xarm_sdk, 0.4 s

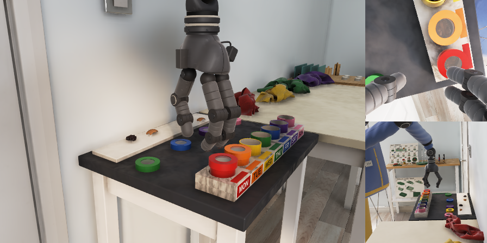R 551 214 98, -1 0 -100, -100 -5 1, 56, tips 0 -40 176, 15 38 178, -15 38 178. Camera 122 525 274, 81 -51 -28, -53 -85 1
arm.set_servo_cartesian([550.5, 214.2, 97.8, 179.7, -0.2, -87.0])
arm.set_gripper_position(310)
arm.move_thumb(0.0, -40.0, 176.4)
arm.move_index(15.2, 37.9, 178.3)
arm.move_middle(-15.2, 38.4, 178.2)

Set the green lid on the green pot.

arm.set_servo_cartesian([629.0, 256.4, 88.9, 179.9, -0.2, -87.0])
arm.set_gripper_position(317)
arm.move_thumb(0.0, -40.6, 176.3)
arm.move_index(15.2, 38.5, 178.2)
arm.move_middle(-15.2, 39.2, 178.1)
